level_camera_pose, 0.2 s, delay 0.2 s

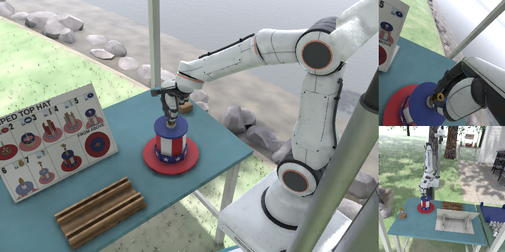R -31 838 969, 0 100 -1, -32 1 95, 14, tips 24 49 176, 33 84 177, 9 84 176, -14 57 90, -30 56 81. Base. Camera 1857, 3 68 74, 100 -4 0
R492709492500600499468501595014t500500500i500500500m500500500r500500500l500500500 B500500500

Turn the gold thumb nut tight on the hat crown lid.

R492709492500600499517501598000t498510497i500496499m500498499r500501493l500502494
